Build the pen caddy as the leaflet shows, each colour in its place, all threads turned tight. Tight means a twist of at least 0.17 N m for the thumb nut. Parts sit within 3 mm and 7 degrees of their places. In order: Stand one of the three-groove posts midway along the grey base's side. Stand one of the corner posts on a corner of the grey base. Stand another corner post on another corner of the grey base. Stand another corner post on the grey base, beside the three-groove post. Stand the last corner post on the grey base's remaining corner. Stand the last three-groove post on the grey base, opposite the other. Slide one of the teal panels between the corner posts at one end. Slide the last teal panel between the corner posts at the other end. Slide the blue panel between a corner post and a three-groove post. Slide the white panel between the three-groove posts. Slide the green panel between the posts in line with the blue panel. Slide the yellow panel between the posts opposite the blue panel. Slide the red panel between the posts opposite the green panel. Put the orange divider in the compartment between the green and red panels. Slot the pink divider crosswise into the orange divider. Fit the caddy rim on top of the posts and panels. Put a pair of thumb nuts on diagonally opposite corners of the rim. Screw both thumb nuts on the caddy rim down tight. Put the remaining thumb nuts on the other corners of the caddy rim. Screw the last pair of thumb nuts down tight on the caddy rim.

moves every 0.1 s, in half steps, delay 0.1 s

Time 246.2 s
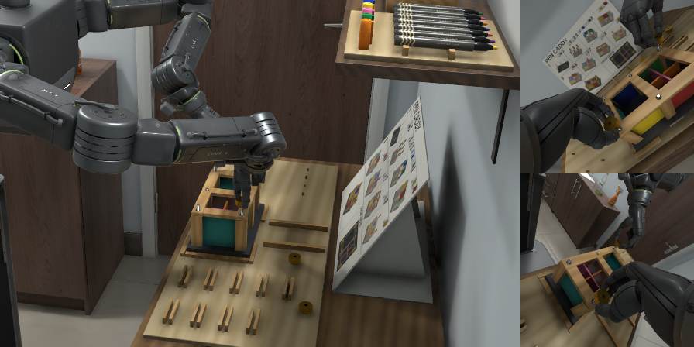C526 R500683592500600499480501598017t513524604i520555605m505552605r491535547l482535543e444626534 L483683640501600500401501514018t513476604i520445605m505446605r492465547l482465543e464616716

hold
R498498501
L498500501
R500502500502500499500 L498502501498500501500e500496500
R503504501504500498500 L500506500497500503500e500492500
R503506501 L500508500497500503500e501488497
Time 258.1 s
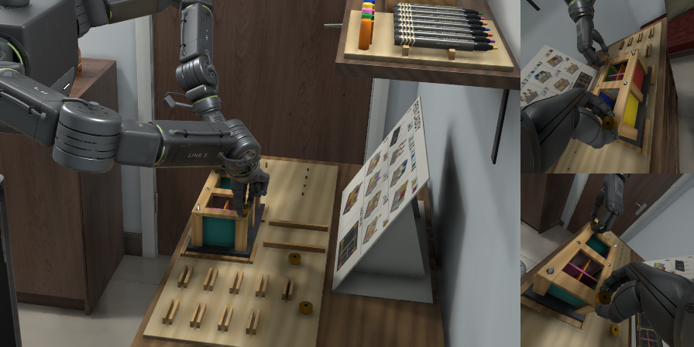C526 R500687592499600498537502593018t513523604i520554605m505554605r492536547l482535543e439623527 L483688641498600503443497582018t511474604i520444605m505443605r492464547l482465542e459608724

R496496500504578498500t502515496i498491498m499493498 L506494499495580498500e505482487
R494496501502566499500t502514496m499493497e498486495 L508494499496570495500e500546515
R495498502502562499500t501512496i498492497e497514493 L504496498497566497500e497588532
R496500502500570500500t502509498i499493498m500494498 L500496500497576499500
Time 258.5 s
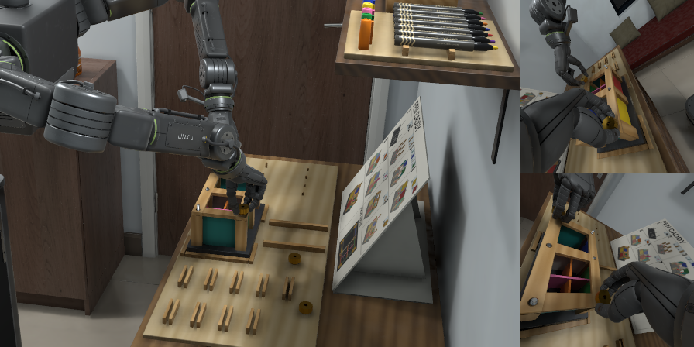C526 R500687592499600499573501568018t513524604i520555606m505554605r492536547l482535543e437614525 L484687640500600502486498599018t515475604i520446605m505444604r492464547l482465542e460603721

R498498501500594500500 L500496500498600501500t498485495i498509497m500505498
R498498501500618500500t503510497i499493498m500493497 L498496501498626501500
R498498501501634497500m500493497e540532545 L497496499497644503500t497487495e542548419
R498498501500636496500t502506499i499495499m500495499e556504569 L499496498495646504500t498492498i499506499m500504499e548526402
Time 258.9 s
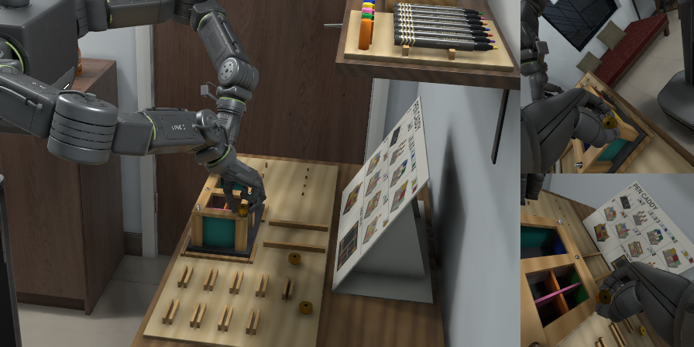C526 R500687592498600499595502531018t512524604i520555606m505555605r492536547l482535543e438619526 L484688641501600503532497595018t515475604i520445605m505444604r492464547l482465542e461617722

R498496501500618496500t500502500i500499500m500499500e555488574 L498494496497626503500t500498500i500501500m500501500e544506399
R498496501498584496500t499500500i500501500m500501500 L498494496496590502500t501501500i500499500m500499500
R498496501497528499500t500499500i500502500m500502500 L497494497498530501500t501501500i500498500
R497496499498474501500i500503500m500503500 L497494499500472500500t500501500i500498500m500498500e495492518
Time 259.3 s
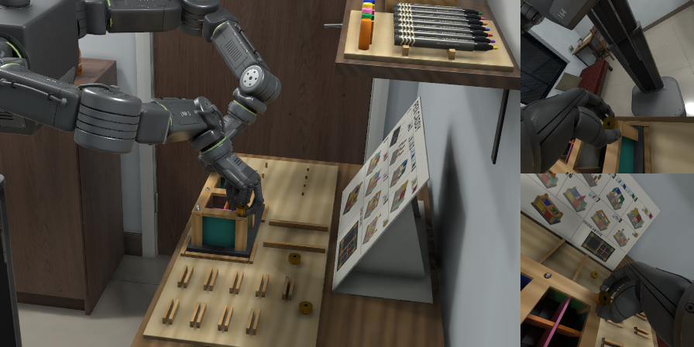C526 R500687592500600501593500462021t511521604i520555605m505555605r492536547l482535543e445619535 L484687640500600500588500547021t516477604i520444606m505443605r492464547l482465542e468620708

R496496500498422501500t501499500i500504500m500503500 L497494499502416499500t499502500i500497500m500497500
R496496500500386500500t501496500i500506500m500506500r500500501l500500501e455480444 L496496500502378499500t498505500i500495500m500496500r500500501l500500501e464472580
R496496500500366500500t501495500i500504500m500504500r500499504l501498502 L496496500500356500500t498505500m500498501r500503503l500502504
R496496500500368500500t501497500r500499503l500498504 L496496502498358501500t498503500i500498500r500502505l500501503e460444566
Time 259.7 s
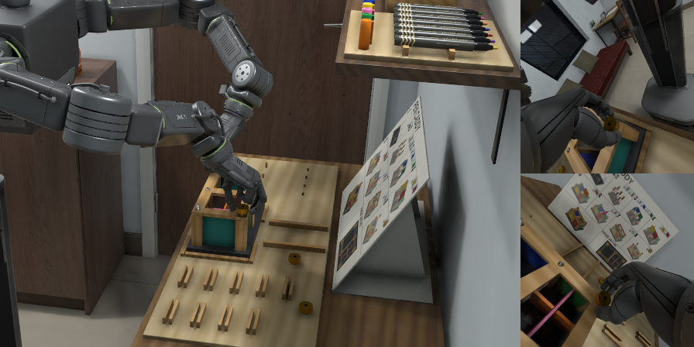C526 R500687592499600500600501504029t512519604i520560605m505560605r492536548l482535543e442617531 L484687640501600502558498581028t515480604i520439606m505439605r492464547l482465543e465617714

R499494498503394497500r500499505l500499503 L497494499496386500500r500501503l501501505
R501494497503424497500r500499504 L497496499496418500500r500500502l501501503
R504494498503444497500r500499504l500500501e499478503 L497496497496440500500t499501500m500499500r500500502l500501503e495438489
R502496499502452499500r500500502l500500501 L497498499498450501500
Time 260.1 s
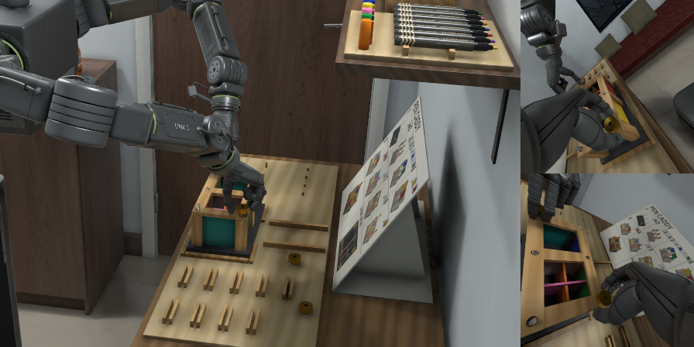C526 R499687592499600499584501555032t513517604i520561606m505561605r492534553l482533547e438612526 L484687641500600502504498600031t513482604i520438606m505439606r492466551l482467548e460608723

R500496500502456499500l500500501 L497498499498452501500r500500502
R498498501502456499500l500500501 L496498502500454500500r500500502l501500501e503426453
R498498501500446500500l500500501e499554492 L488498499501444502500
R497500499500426500500l501500502 L490500498501422502500r500500502
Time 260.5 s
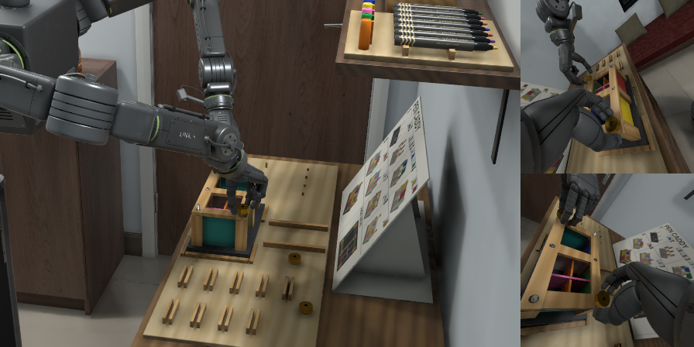C526 R500687592499600500566501575032t513517604i520561606m505561605r492534555l482533548e438612526 L485687640500600501476499597032t513483604i520438606m505438606r492466554l482467549e460595717

R498500501500406500500 L500498500499398498500r500500501
R498500501502386499500 L511496504498376495500
R497500503504372498500t500502500i499497500m500498500e546552563 L511494504497362493500t500498500i500504500m500503500e520582482
R495500502504380500500t500505500i499494500m500495500 L506496499498370495500t500495500i500507500m500506500e533558452
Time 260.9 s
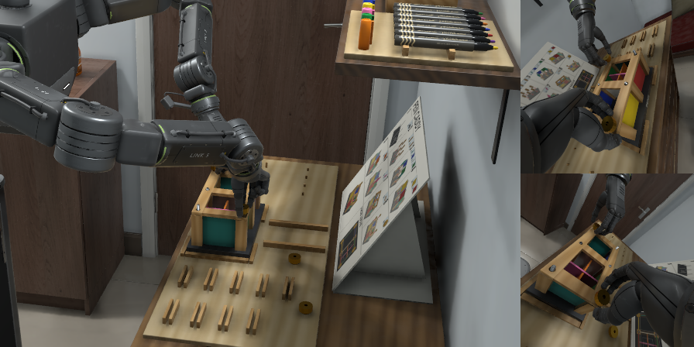C526 R500687592499600498517502599032t513517604i520561606m505561605r492534555l482533550e439623527 L483687641497600502426497567032t513483604i520438606m505438606r492467555l482467550e460609724

R496500502504404500500 L501498497498396495500e535526442
R496500502502456499500t500504500i500495500m500495500 L499498498498452496500t500495500i499505500m500505500
R496498502500510500500t500504500i500499500 L497498499499512498500t499500500m500501500e498488501
R496498500499566498500t500502499i500497499m500499499e471486456 L496500502502572499500t500494498i499505498m500503498r500500499
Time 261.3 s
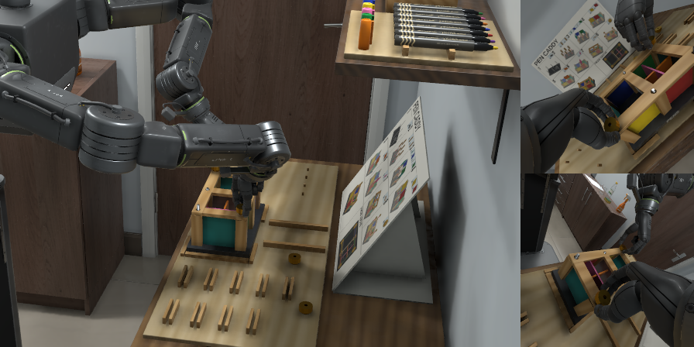C526 R500687592500600500470500596022t513521604i520557606m505556605r492534555l482533550e446627537 L484687640499600499403499523022t513479605i520445606m505444606r492467555l482467550e464615717

R497498499499606498500t500507498i500495498m500497498r500500499l500500499 L496500502502612499500t501487496i499507497m500506497r500500498l500500498
R497498499499618498500t502511497i499493498m500495498r500500497l500500498e458452440 L496500502500626500500t501483495i499509497m500508497r500500497
R497498499502614499500t502513497i499492498m500493498 L496498500498622501500i499510497
R498496501504604498500t502514496i498491498m500493498l500500498 L494498501496612502500i499511497m500509497r500500498l501500498e501400458
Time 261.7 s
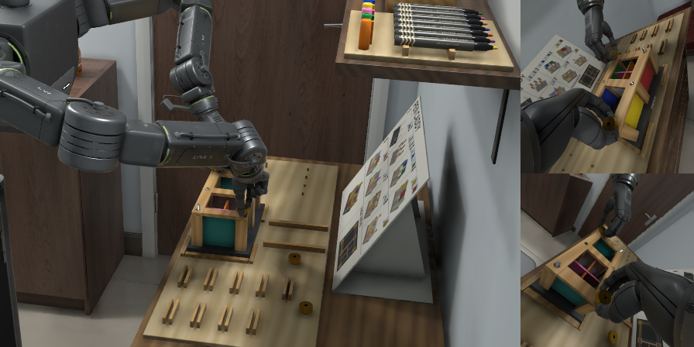C526 R500688592500600498524502597019t513524604i520556605m505555605r492534553l482533548e440623529 L484688640498600502431498573018t513476604i520445605m505444605r492467553l482467548e460610723

R496496502504584498500r500500498l501500498 L499496503496590500500r500500498e508398435
R496496502504564498500i498490497r500500498e499452503 L505494502497568497500m500512496r500500498l501500498
R495496502504552498500t501515495r500500498l500500498e497482499 L509494500496552495500t504488496i498507498r500500498l500500498e503516503
R496496502502546499500i499491497r500500498l500500498e495506494 L504496500497548497500
